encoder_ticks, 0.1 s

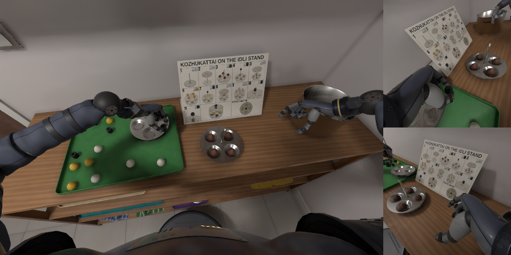R joints 4 70 -5 87 112 -66 -23, 463 -418 152, -19 46 -87, 92 38 0, 52, tips 15 1 124, 15 92 125, 6 44 74, -10 40 66, -22 39 60. L joints 53 50 -66 111 71 -50 28, 484 88 142, -21 -32 -92, -83 55 0, 8, tips 15 -30 124, 15 -62 125, 7 -45 63, -10 -42 56, -22 -42 51. Torso joints 800. Base. Head -3 55. Camera 122 -4 641, 57 -3 -82, -6 -100 0
2098,2842,1993,3036,3317,1297,1784,52,15,1,124,15,92,125,6,44,74,-10,40,66,-22,39,60,2647,2614,1299,3309,2854,1474,2369,8,15,-30,124,15,-62,125,7,-45,63,-10,-42,56,-22,-42,51,800,0,0,2048,2009,2674

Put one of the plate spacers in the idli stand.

2097,2842,1994,3036,3318,1297,1783,52,15,1,124,15,92,125,6,44,74,-10,40,65,-21,39,60,2670,2533,1276,3324,2767,1437,2480,0,16,-41,121,17,-51,122,7,-45,63,-10,-42,56,-21,-41,51,801,0,0,2048,2008,2674
